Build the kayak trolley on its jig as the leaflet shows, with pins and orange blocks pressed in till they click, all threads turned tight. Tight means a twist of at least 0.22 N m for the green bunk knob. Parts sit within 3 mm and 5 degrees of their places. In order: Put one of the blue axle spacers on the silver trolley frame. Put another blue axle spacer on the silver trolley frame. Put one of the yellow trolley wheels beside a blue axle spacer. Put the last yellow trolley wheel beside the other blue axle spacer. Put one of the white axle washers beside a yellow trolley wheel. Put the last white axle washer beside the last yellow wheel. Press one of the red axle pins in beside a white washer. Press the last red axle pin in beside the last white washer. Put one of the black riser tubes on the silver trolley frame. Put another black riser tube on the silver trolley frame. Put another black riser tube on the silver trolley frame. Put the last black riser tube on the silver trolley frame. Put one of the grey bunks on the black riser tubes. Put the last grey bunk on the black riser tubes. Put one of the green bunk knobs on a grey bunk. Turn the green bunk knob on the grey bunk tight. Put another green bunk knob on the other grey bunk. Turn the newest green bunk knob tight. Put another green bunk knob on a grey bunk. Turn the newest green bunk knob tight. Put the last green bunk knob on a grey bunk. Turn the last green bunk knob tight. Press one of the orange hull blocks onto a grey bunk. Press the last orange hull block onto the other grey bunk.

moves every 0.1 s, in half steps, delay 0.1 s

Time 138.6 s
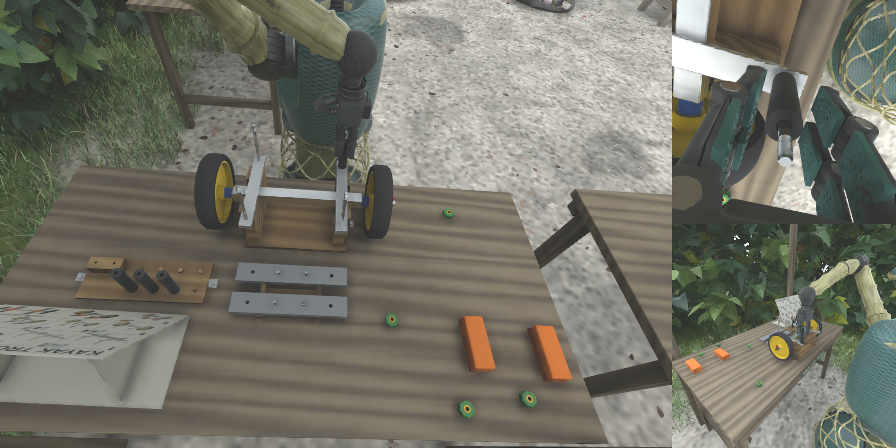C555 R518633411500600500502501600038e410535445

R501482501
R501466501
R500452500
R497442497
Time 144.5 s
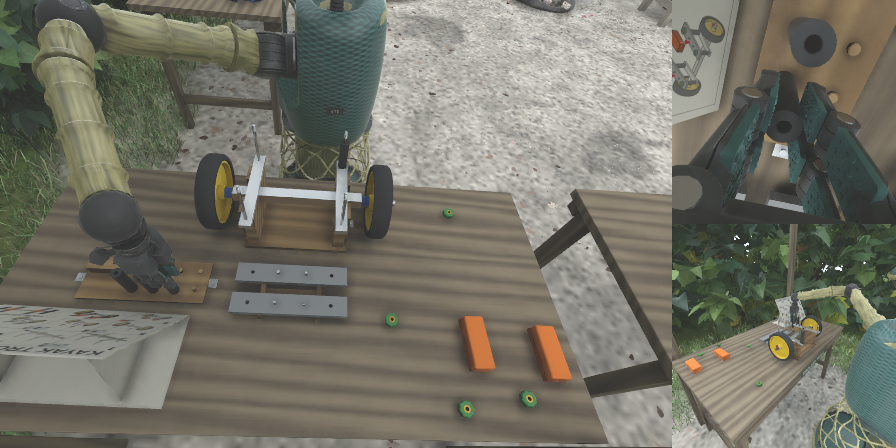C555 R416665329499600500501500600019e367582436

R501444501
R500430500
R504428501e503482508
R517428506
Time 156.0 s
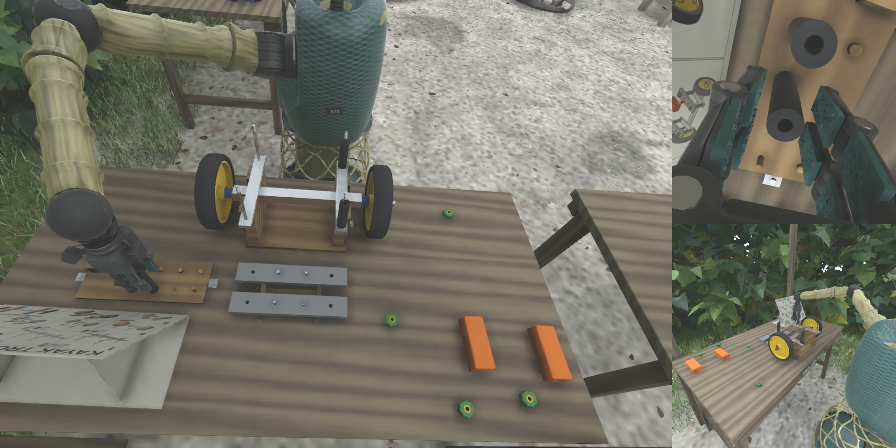C555 R403666330500600500501500600024e362585440

hold
hold
hold
R503490500
R503480500
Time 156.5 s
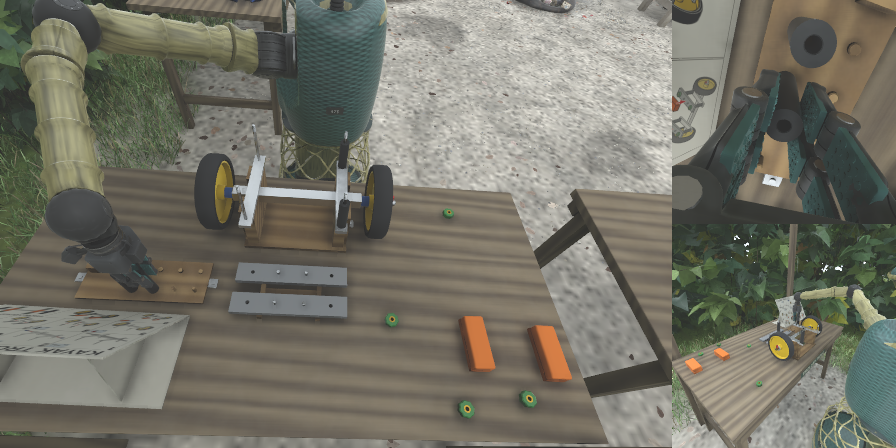C555 R403665330500600500502500600019e362585440

R500462500
R500444500
R501434501e503482508
R504430504e503482508
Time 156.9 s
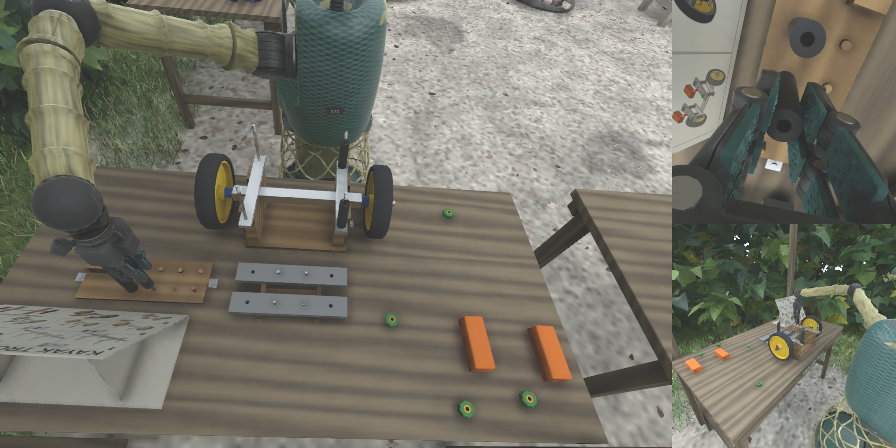C555 R403653330500600500502500600019e362581442

R508430511e503478514
R516428524e500474520
R528428542e493472530
R541430561e489472537
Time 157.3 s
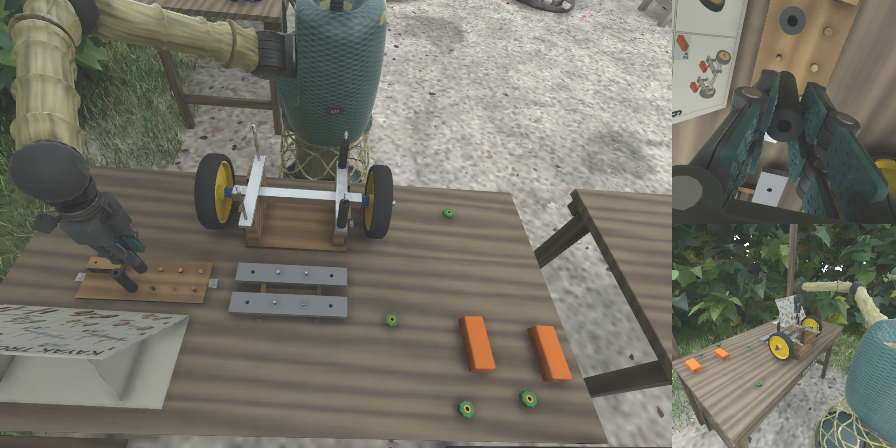C555 R407639335500600500502500600019e362576446

R552434578e486472545
R561434589e486474545
R565434596e486474548
R565434599e489474545
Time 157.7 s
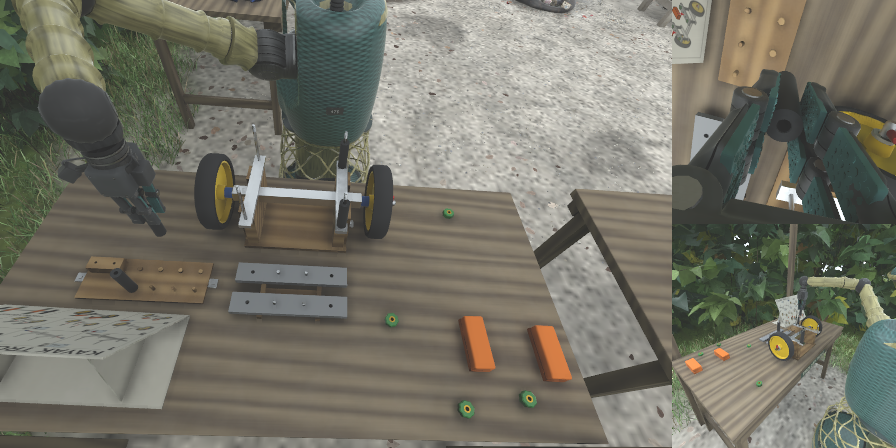C555 R419625353499600499502501600019e359570457

R565434599e492474542
R565434599501500501500e497472540
R567436598e500470537
R565440596e503470534
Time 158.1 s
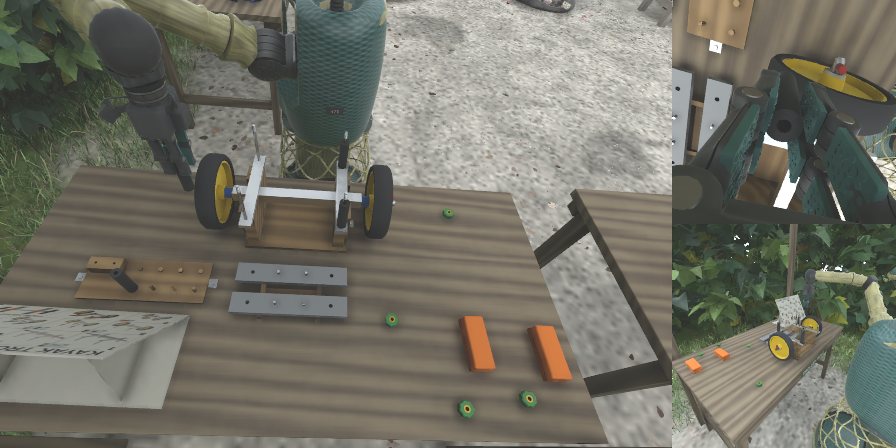C555 R434611374499600499502501600019e358564466

R561446592e506470531
R559454588e507472530
R558460583e507478524
R555466581e500498506
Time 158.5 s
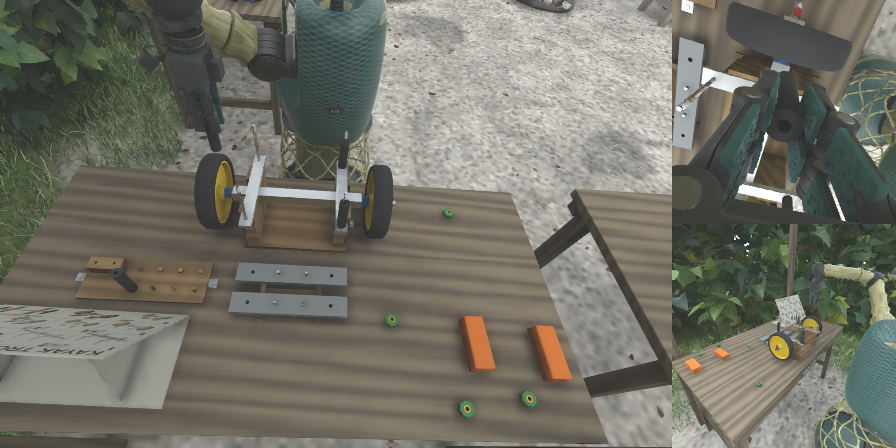C555 R448599395498600499502501600019e359558473

R550474575e499502501
R544482566e503494506
R540488557e501498499
R533496544e499508487
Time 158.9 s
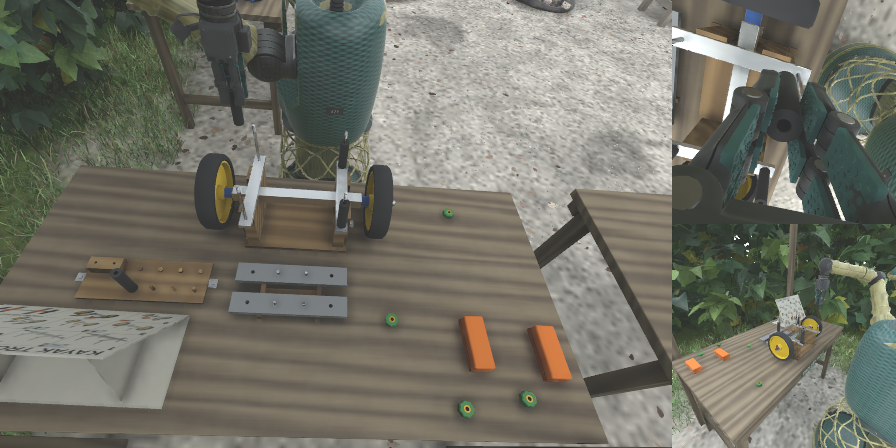C555 R458596408498600499502501600019e359558474

R521506530e497510489
R514512520e497506494
R508514511
R504516504
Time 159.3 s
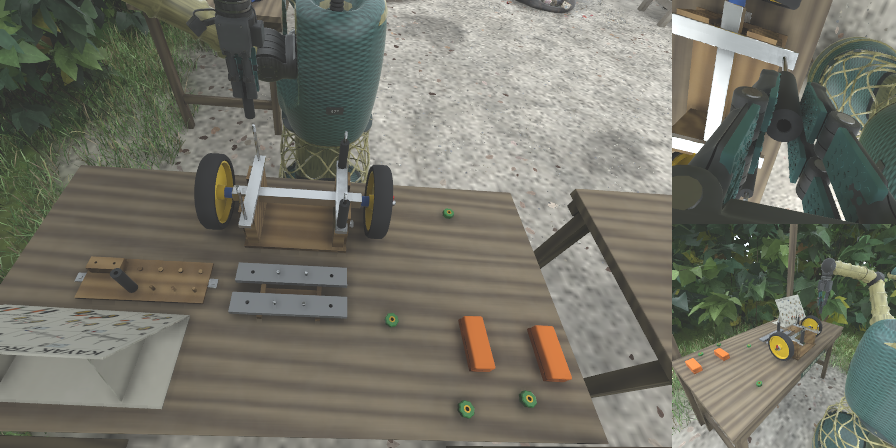C555 R460598412499600499502501600019e358559472

R500514500
R500510500
R503504500500502500500
hold
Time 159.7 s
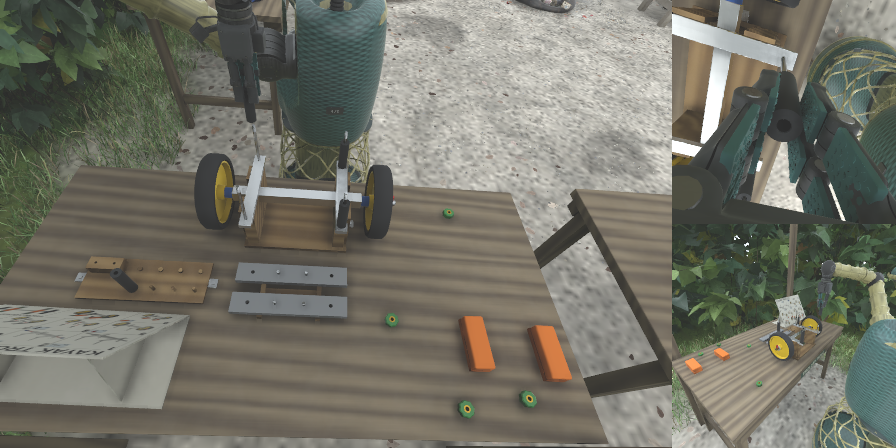C555 R460600412499600500502500600019e358560472

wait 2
R500500500
R500504500
R501508501
R501512501500500497500
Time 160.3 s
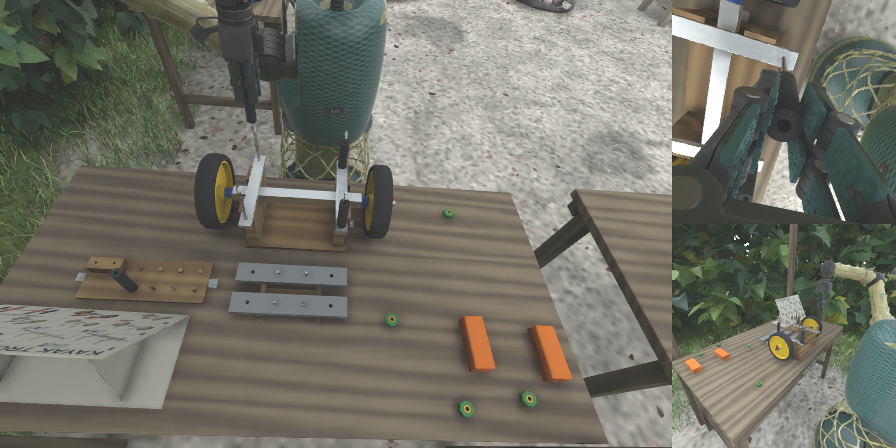C555 R460601412499600500502500600019e358560472

R501514501
R500518500
R500520500
R501524501
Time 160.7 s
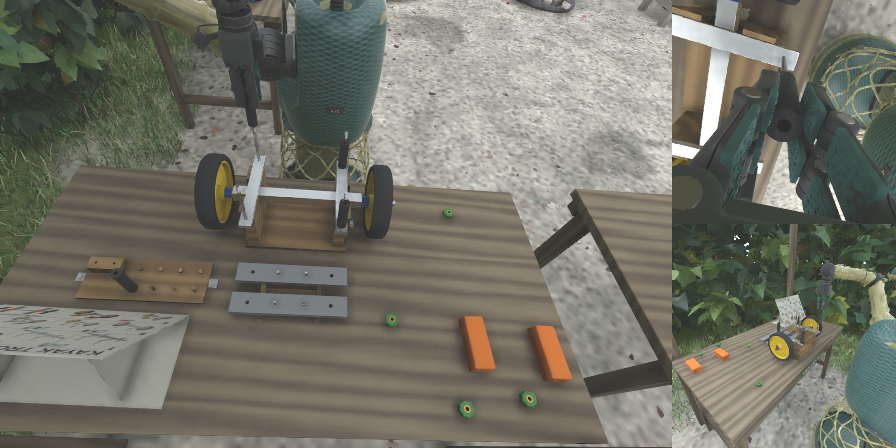C555 R460604412500600500502500600019e357562472

R501536501
R501546499
R501552499e489524489
R501552501
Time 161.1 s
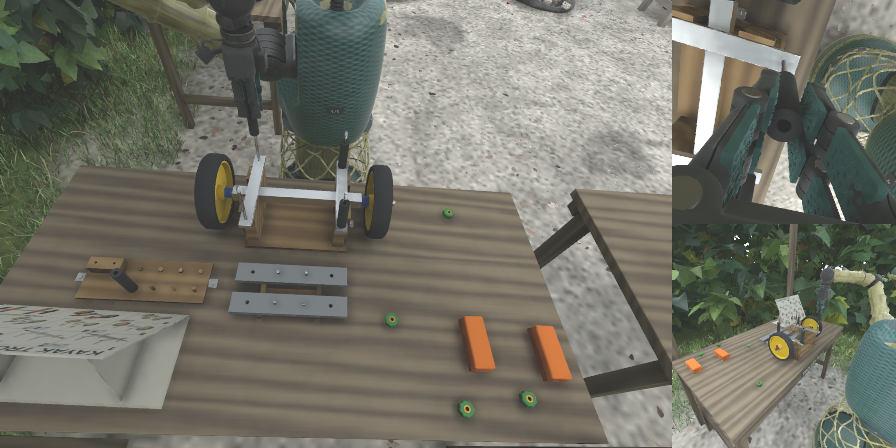C555 R460613412500600500502500600019e355565470

R501552501
R501552501
R501552501
R500548500
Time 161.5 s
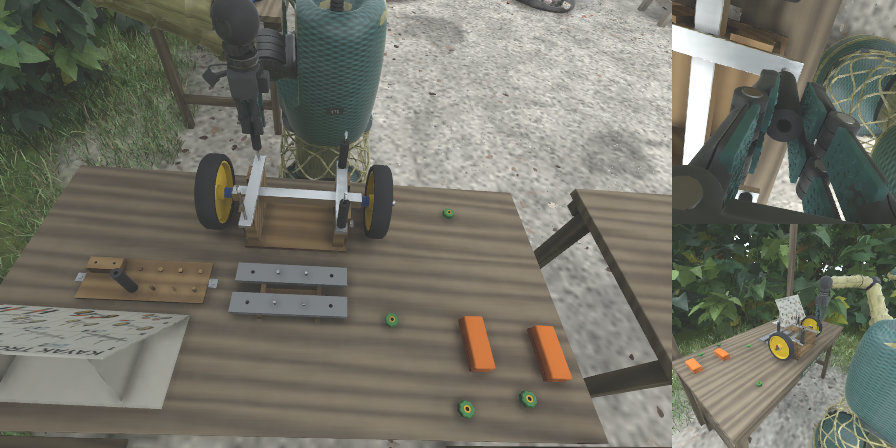C555 R460625412500600500502500600019e354569468

R500536500
R501526499
R503516500
R501508501
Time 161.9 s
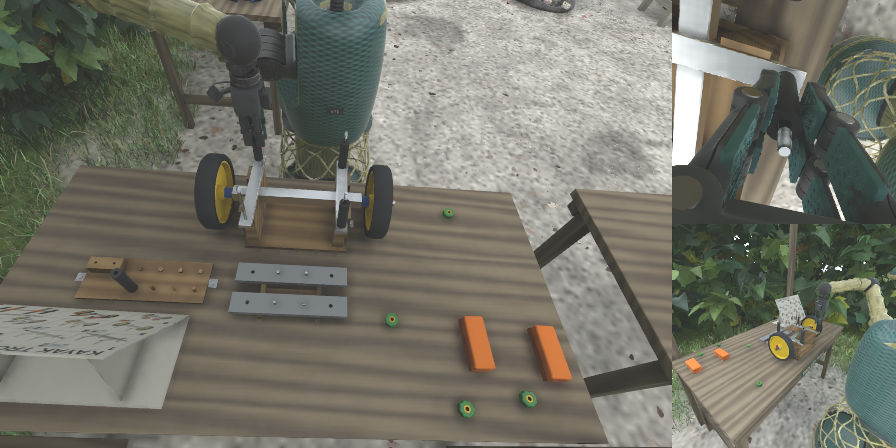C555 R460633412500600500502500600019e353570467

R501504501
hold
hold
R500500500
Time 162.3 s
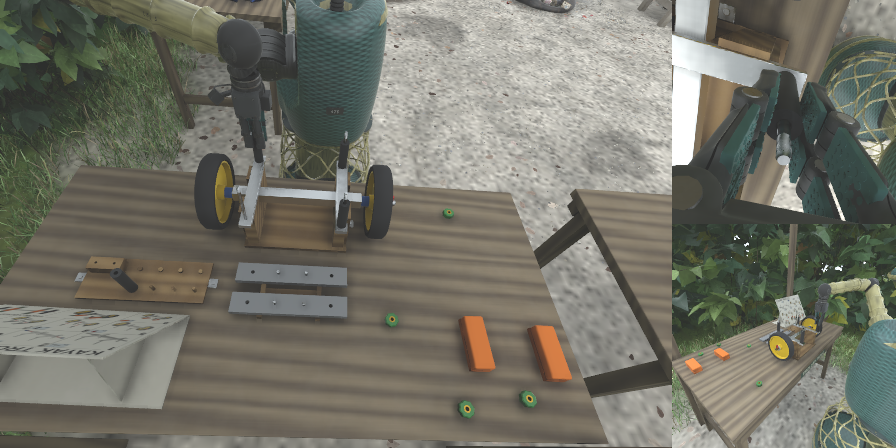C555 R460633412500600500502500600019e353570467

hold
hold
hold
R503500500500500500519
hold
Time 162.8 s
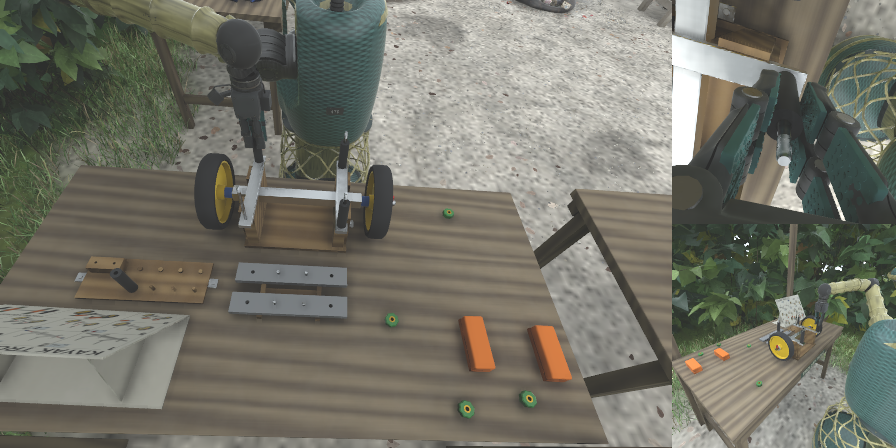C555 R460633412501600500502500600020e353570467

hold
hold
hold
hold
R500492500
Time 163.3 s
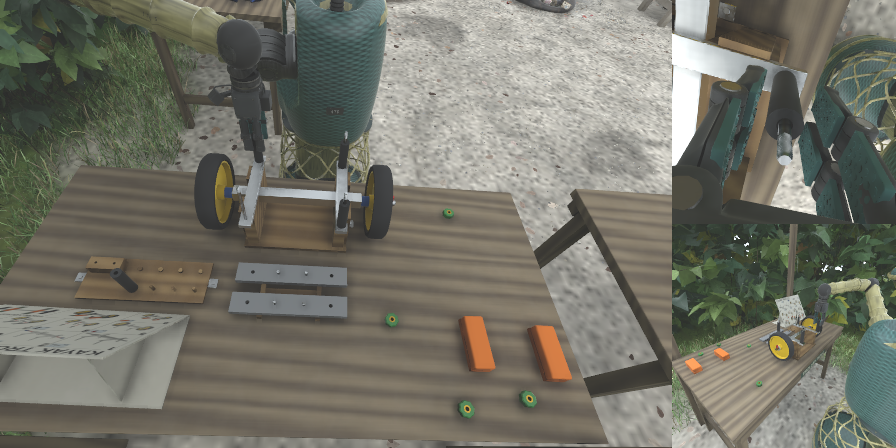C555 R460633412501600500502500600038e353570467

R500482500
R501466501
R501450501
R497442497
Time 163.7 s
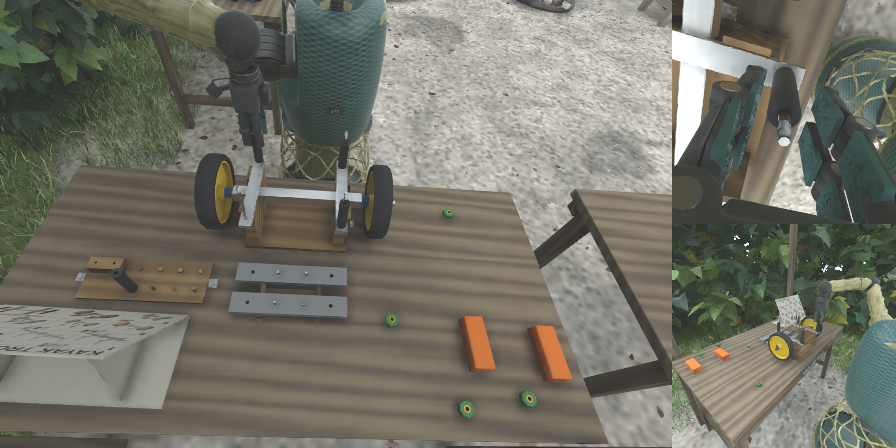C555 R460626412501600500502500600038e354568469

R493442493
R483452480
R472468463e493510499
R455490443
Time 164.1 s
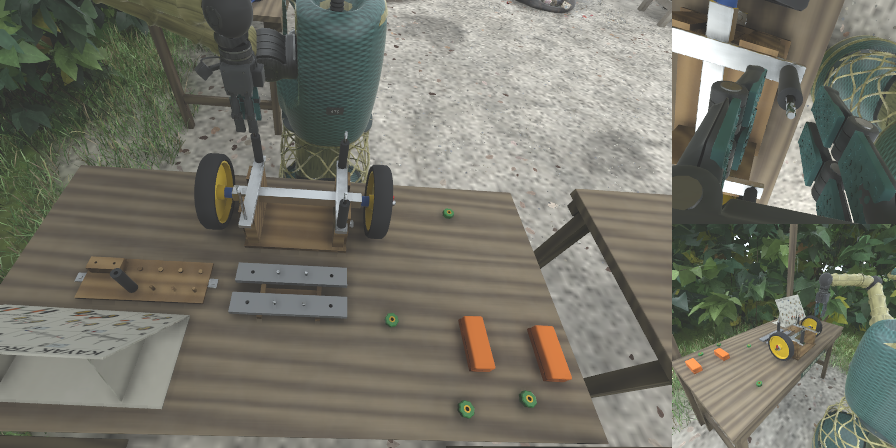C555 R457616408501600500502500600038e354567470

R442508428
R432520415
R426528407
R422532403e490534482
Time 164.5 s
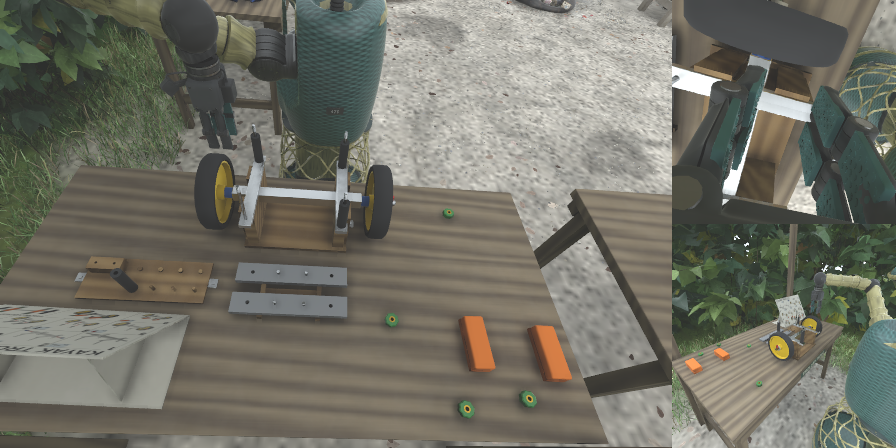C555 R440620388501600500502500600038e351574468

R421534401e493532479
R421534401497500503500e497526477
R421534401e503520475
R421532401e507514473
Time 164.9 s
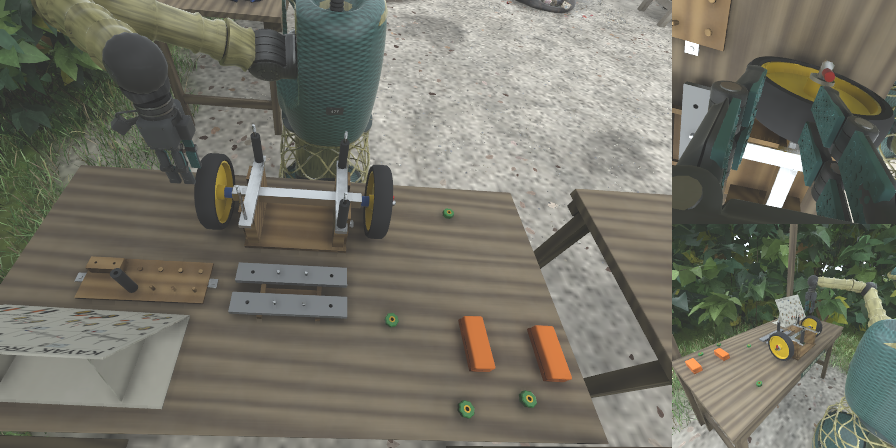C555 R422628367500600500502500600038e350580463

R422532403e511512469
R422532403e514512463
R424534404e517510460
R426534407497500503500e520508460
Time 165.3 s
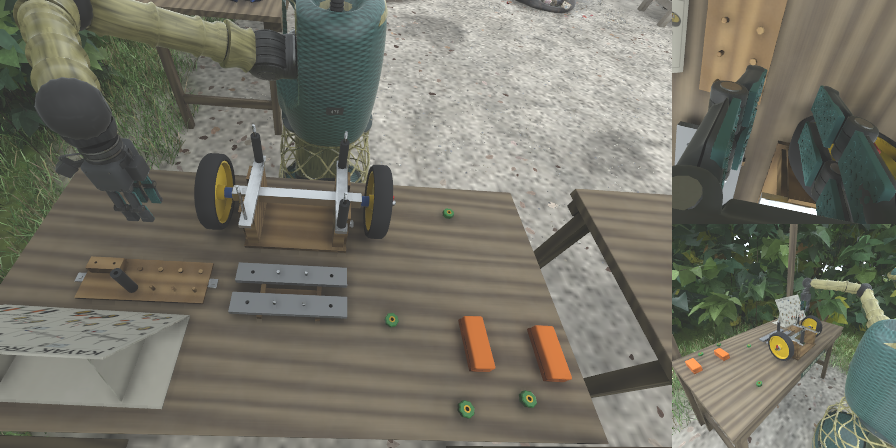C555 R404635346500600501502499600038e353582456

R433534417e521510459
R445534431e520512460
R458536443e516512467
R472538460e510514476
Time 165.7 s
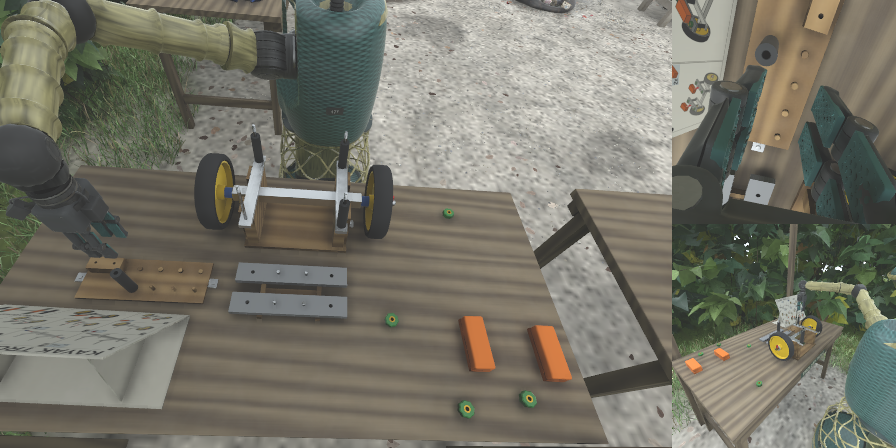C555 R393641333500600501502499600038e357584447

R483538477e504514484
R492536489499498501500e500512492
R499530496e499508496
R503522500499500501500e496510499
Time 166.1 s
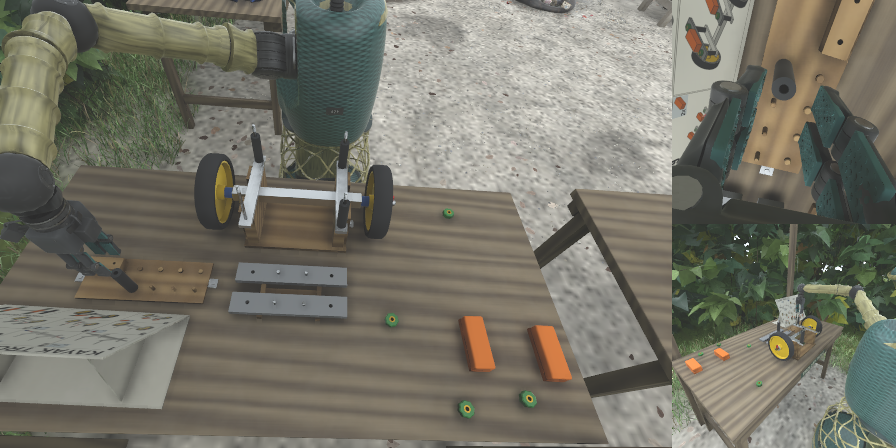C555 R390650330499600500502500600038e357587445

R501514501e496510499
R501506501e500502497
hold
hold
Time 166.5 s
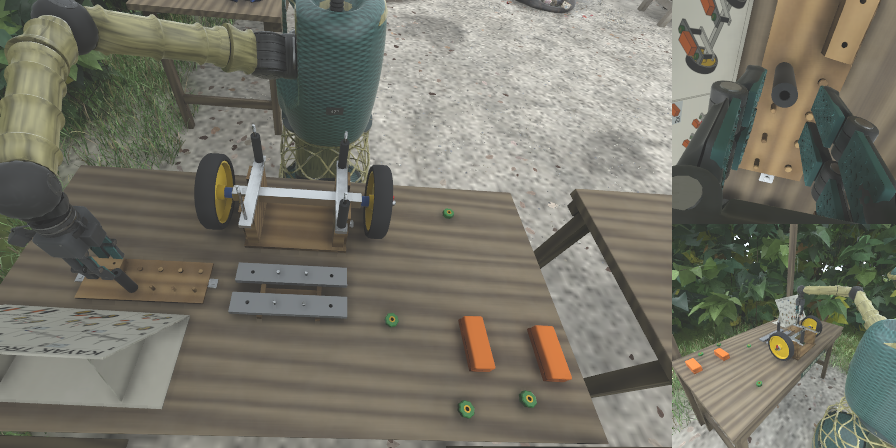C555 R390652330499600500502500600038e357588445

hold
R501504501
R501514501
R501528501
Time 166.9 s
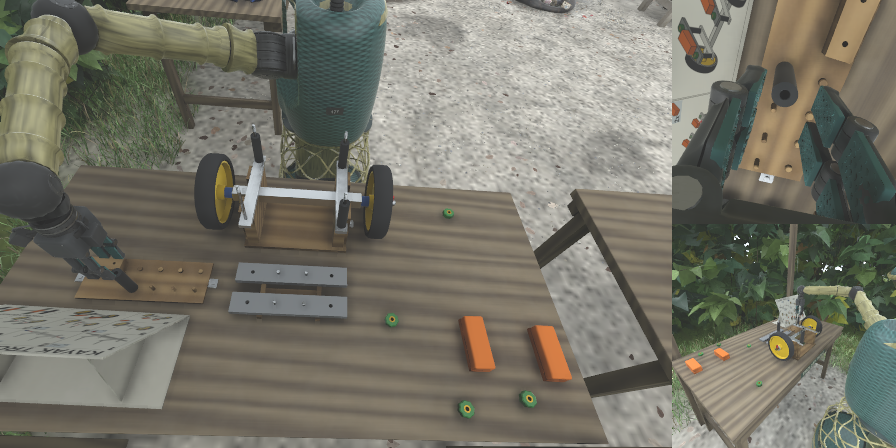C555 R391653330499600500502500600038e357588445

R503538500501500499500
R504540501
R503538503
R501532501
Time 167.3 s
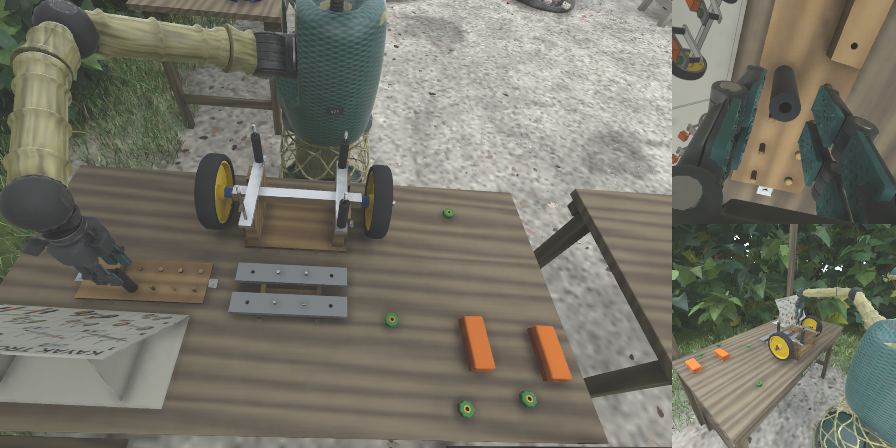C555 R391662330499600501502499600038e356591444

R501524501
R501516501e494512500
R501508501
R500504500
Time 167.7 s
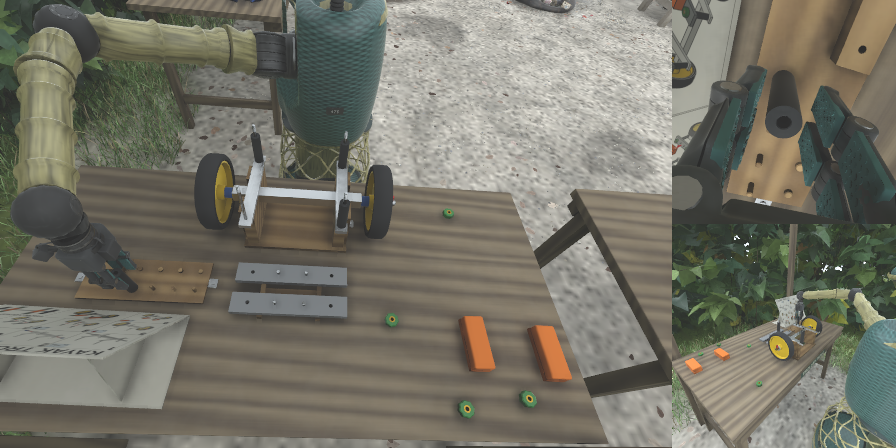C555 R391666330499600501502499600038e355593444

hold
R503498500500502500472
hold
hold
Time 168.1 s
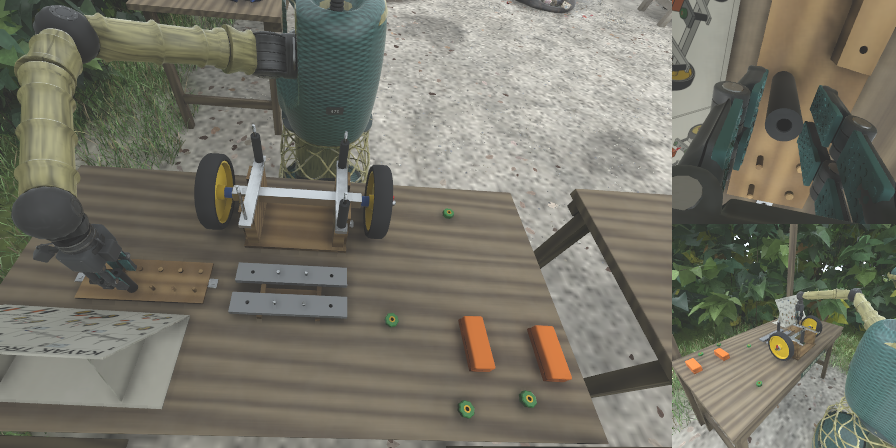C555 R391666330499600501503499600019e356593444

hold
hold
hold
R501490501
R501480501
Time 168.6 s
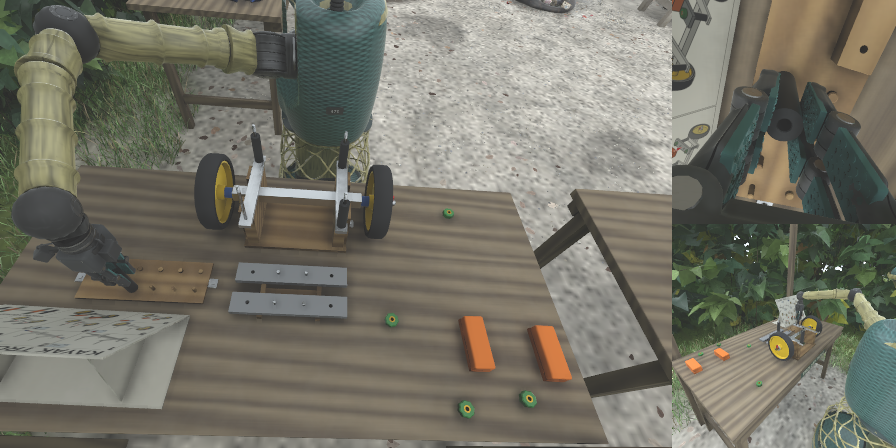C555 R391665330500600501503499600019e356592444

R501464501
R501448501
R501436501
R503432500e506482506
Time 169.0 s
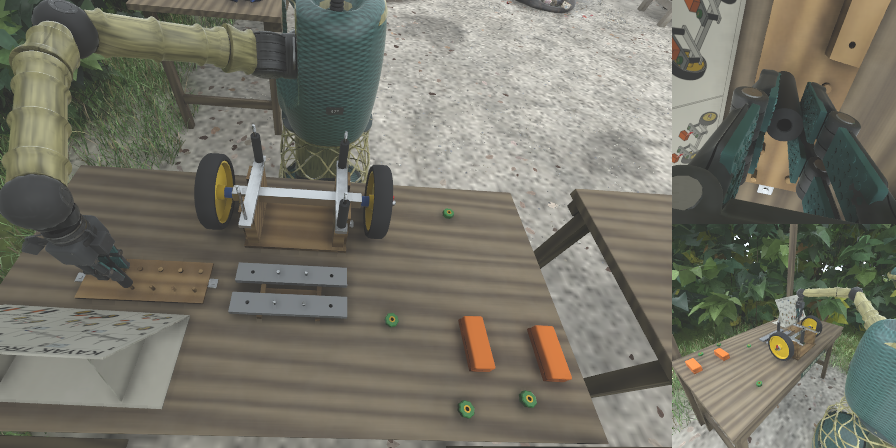C555 R391655330500600500503500600019e356589445

R510430504e506482506
R520430511e507476507
R538430518e508472508
R555430527
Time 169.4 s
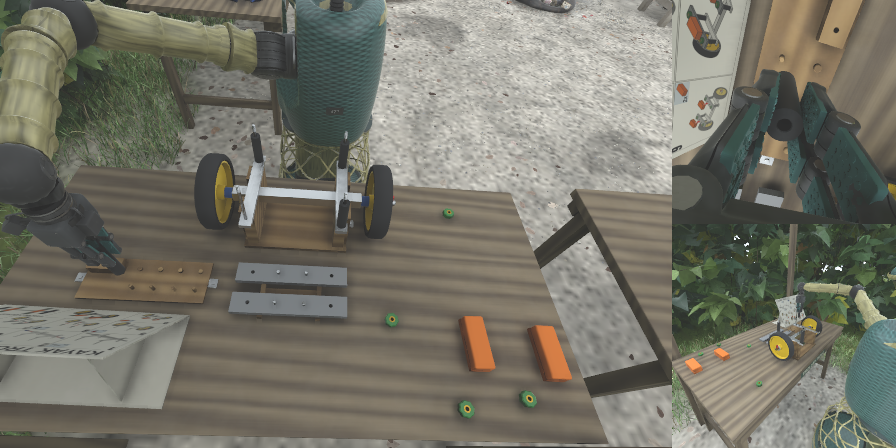C555 R395640332500600500503500600019e358584446

R574430537
R588430542500498500500
R596430548e517462508
R600430549e520464506
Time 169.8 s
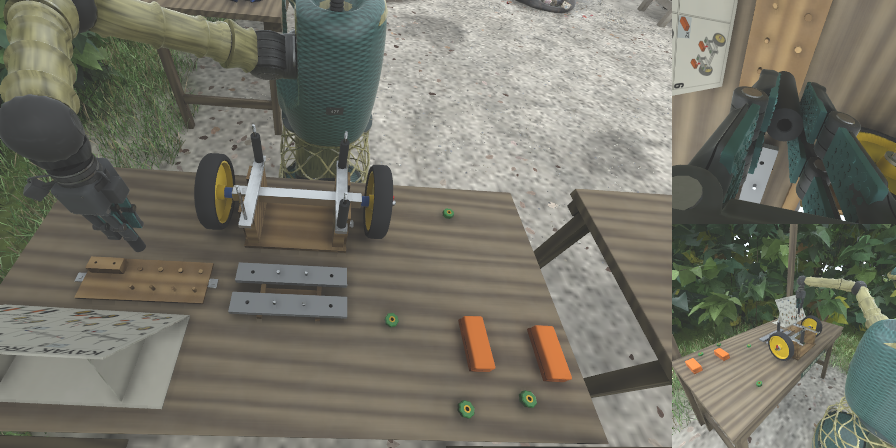C555 R413625341499600500502500600019e361575449

R599432548e525460503
R599432548e530456501
R600432549e534454500
R600430549e537452500
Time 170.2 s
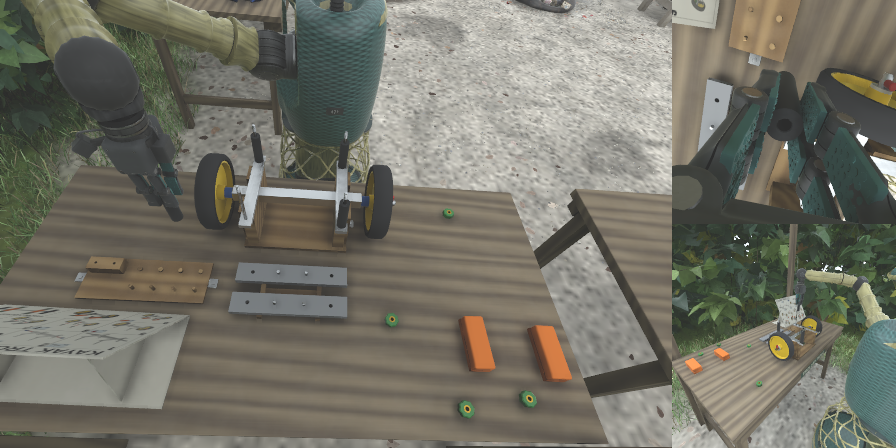C555 R435610351499600500502500600019e367566449

R592438547e537456500
R583446541500500500500e535460499
R568460534e531468497
R555472527e525476497
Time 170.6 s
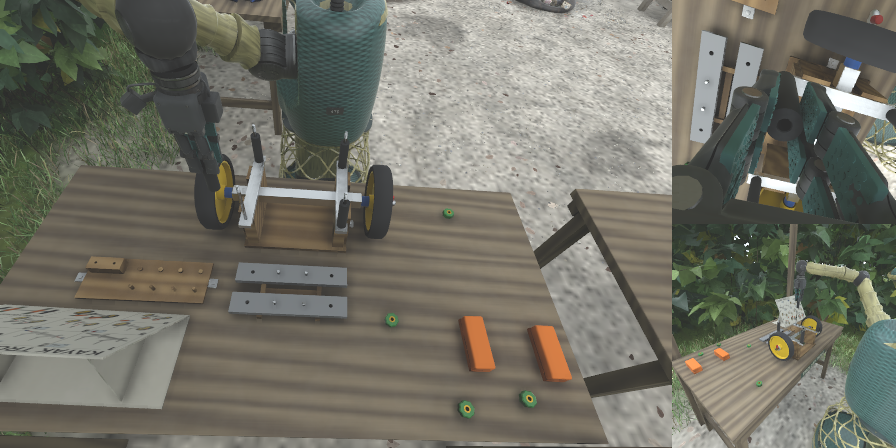C555 R454598360498600499502501600019e375557449

R540488520
R524500513
R511510506
R503514500
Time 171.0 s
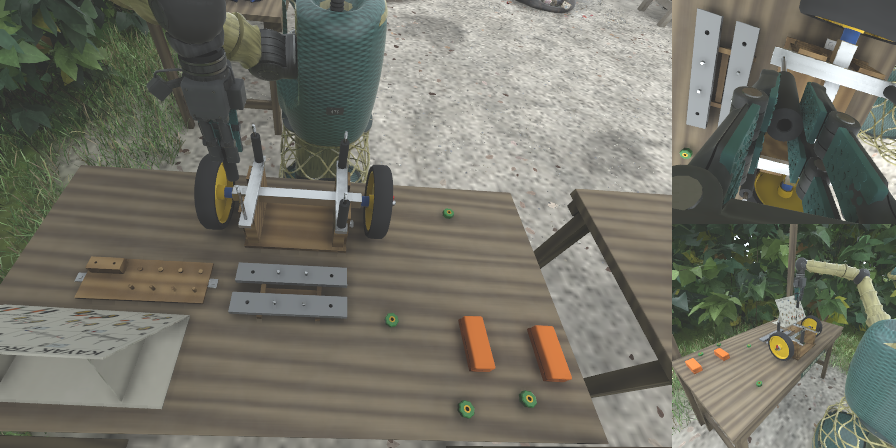C555 R459598362499600499502501600019e377555449

R501514499
R500508500
hold
R501500501
